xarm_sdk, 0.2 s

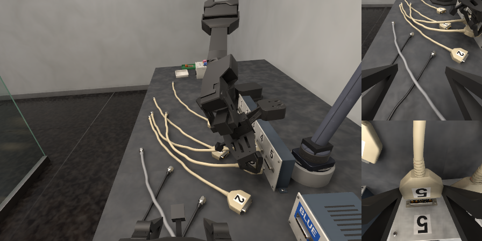R 145 -22 58, -49 9 -87, -21 -98 2, 52. L 355 127 112, -16 -79 -60, -97 24 -6, 66. Camera 372 306 414, -13 -84 -52, -98 20 -8
right.set_servo_cartesian([145.4, -22.2, 57.9, 179.0, 29.6, -12.8])
right.set_gripper_position(670)
left.set_servo_cartesian([354.8, 126.7, 112.2, -174.7, -53.3, -108.1])
left.set_gripper_position(850)

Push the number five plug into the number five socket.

right.set_servo_cartesian([143.7, -22.0, 57.2, 178.9, 29.6, -12.5])
right.set_gripper_position(541)
left.set_servo_cartesian([354.8, 126.7, 112.1, -174.7, -53.3, -108.1])
